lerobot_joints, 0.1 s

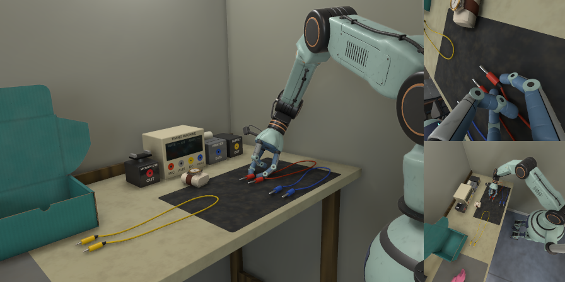R joints 32 57 72 -138 -70 -139, 527 -171 19, 9 63 -77, -9 -77 -64, 30, tips 0 28 103, 18 9 147, -17 9 146. Torso joints 290. Base. Camera -155 630 391, 71 -66 -24, -69 -73 -5
{"j1.pos": 31.8, "j2.pos": 57.2, "j3.pos": 72.4, "j4.pos": -137.7, "j5.pos": -69.8, "j6.pos": -139.3, "grip.pos": 21, "thumb_x.pos": 0.0, "thumb_y.pos": 28.1, "thumb_z.pos": 102.7, "index_x.pos": 18.4, "index_y.pos": 9.3, "index_z.pos": 146.6, "middle_x.pos": -17.4, "middle_y.pos": 9.2, "middle_z.pos": 146.3, "t1.pos": 290.2, "forward.pos": 0.0, "left.pos": 0.0, "turn_left.pos": 0.0}

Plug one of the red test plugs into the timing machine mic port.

{"j1.pos": 31.7, "j2.pos": 57.3, "j3.pos": 72.4, "j4.pos": -137.7, "j5.pos": -69.7, "j6.pos": -139.2, "grip.pos": 22, "thumb_x.pos": 0.0, "thumb_y.pos": 28.0, "thumb_z.pos": 102.3, "index_x.pos": 18.3, "index_y.pos": 11.4, "index_z.pos": 146.6, "middle_x.pos": -19.0, "middle_y.pos": 11.8, "middle_z.pos": 146.8, "t1.pos": 290.1, "forward.pos": -0.2, "left.pos": -0.2, "turn_left.pos": 0.0}
